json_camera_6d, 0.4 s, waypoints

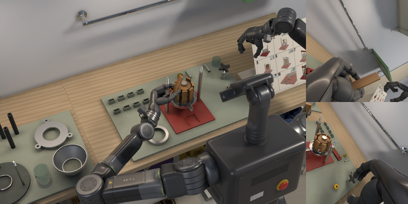R 390 -202 1729, 1 67 74, -82 -42 39, 43, tips 15 18 124, 23 76 125, 6 76 125, -9 40 66, -21 39 59. L 86 -49 1667, 89 -43 17, 43 67 -61, 8, tips 15 -31 124, 15 -64 125, 6 -44 67, -10 -41 60, -21 -40 55. Base. Camera 1434, -1 -67 -74
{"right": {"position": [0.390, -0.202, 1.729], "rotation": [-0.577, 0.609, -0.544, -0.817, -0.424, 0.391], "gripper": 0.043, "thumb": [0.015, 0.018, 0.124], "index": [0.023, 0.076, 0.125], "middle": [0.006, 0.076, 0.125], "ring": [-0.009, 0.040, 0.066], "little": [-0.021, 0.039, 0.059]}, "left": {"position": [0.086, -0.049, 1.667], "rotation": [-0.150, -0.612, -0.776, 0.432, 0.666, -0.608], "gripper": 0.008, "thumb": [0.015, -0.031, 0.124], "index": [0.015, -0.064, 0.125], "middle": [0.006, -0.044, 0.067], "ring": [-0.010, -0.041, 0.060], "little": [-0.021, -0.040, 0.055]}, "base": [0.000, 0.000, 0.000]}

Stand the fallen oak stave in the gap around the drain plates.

{"right": {"position": [0.390, -0.202, 1.731], "rotation": [-0.577, 0.609, -0.545, -0.817, -0.424, 0.391], "gripper": 0.043, "thumb": [0.015, 0.018, 0.124], "index": [0.023, 0.076, 0.125], "middle": [0.006, 0.076, 0.125], "ring": [-0.009, 0.040, 0.066], "little": [-0.022, 0.039, 0.060]}, "left": {"position": [0.202, -0.052, 1.698], "rotation": [-0.232, -0.573, -0.786, 0.424, 0.668, -0.612], "gripper": 0.000, "thumb": [0.016, -0.037, 0.123], "index": [0.016, -0.058, 0.124], "middle": [0.006, -0.044, 0.067], "ring": [-0.011, -0.041, 0.060], "little": [-0.021, -0.040, 0.055]}, "base": [0.000, 0.000, 0.000]}
